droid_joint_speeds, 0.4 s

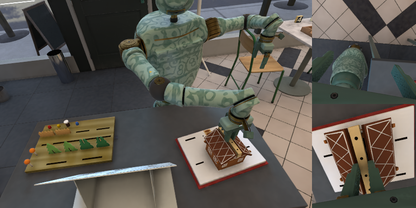R joints 95 5 -83 55 121 -114 96, 597 -39 142, -1 0 -100, -16 -99 0, 17. L joints 137 103 -112 132 146 -137 144, 298 433 200, 0 0 -100, 88 -48 0, 110. Torso joints 297. Base. Camera 869 -467 763, -67 28 -69, 45 89 -7

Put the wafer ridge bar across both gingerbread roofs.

[0.00, -0.01, 0.00, -0.02, 0.00, 0.00, 0.00, 0.78, 0.00, 0.00, 0.00, 0.00, 0.00, 0.00, 0.00, 0.00, 0.000, 0.000, 0.000, 0.000]
